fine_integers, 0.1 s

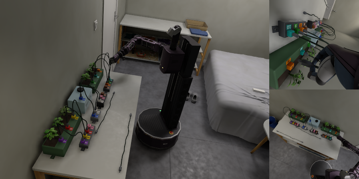R 606 -139 171, 88 -16 -45, 17 98 -1, 0, tips 15 28 90, 16 42 91, 6 38 53, -8 36 47, -18 35 42. Base. Camera 858 1567 1075, -25 -78 -57, -97 23 12
60596,-13881,17146,1761,20365,-1151,0,1464,2771,9031,1614,4181,9135,562,3756,5251,-844,3629,4679,-1830,3525,4233,0,0,0

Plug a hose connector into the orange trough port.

65124,-13943,16887,1995,18981,-1460,0,1666,4552,8031,2013,2585,7838,561,3761,5248,-854,3618,4654,-1773,3455,4290,-5,18,-1
